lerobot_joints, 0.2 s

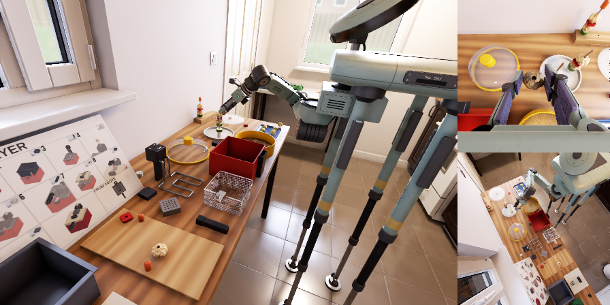R joints 81 88 -55 140 80 -92 -123, 645 -74 202, 68 -1 -74, -2 -100 -1, 40. Torso joints 619. Base. Camera 248 925 546, 29 -83 -48, -93 -37 7
{"j1.pos": 80.9, "j2.pos": 88.4, "j3.pos": -54.8, "j4.pos": 140.2, "j5.pos": 79.5, "j6.pos": -91.7, "j7.pos": -122.7, "grip.pos": 33, "t1.pos": 619.4, "forward.pos": 0.0, "left.pos": 0.0, "turn_left.pos": 0.0}

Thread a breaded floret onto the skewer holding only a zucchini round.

{"j1.pos": 85.5, "j2.pos": 85.0, "j3.pos": -54.6, "j4.pos": 137.3, "j5.pos": 79.4, "j6.pos": -90.8, "j7.pos": -130.9, "grip.pos": 32, "t1.pos": 619.3, "forward.pos": 0.1, "left.pos": 0.0, "turn_left.pos": 0.0}
